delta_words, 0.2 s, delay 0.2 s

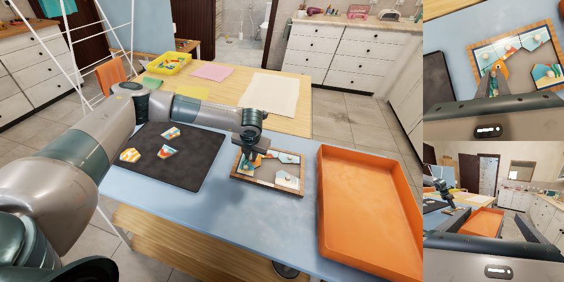R 529 365 -22, 8 7 99, 100 3 -8, 128. L 161 598 551, 18 93 32, 87 0 -50, 18. Base. Head 26 43. Camera 636, 0 68 73, 100 0 0

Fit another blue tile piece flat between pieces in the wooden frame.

R right 0 tipaway 0 L down 1 tipaway 0 open 21 B500500500 E499500
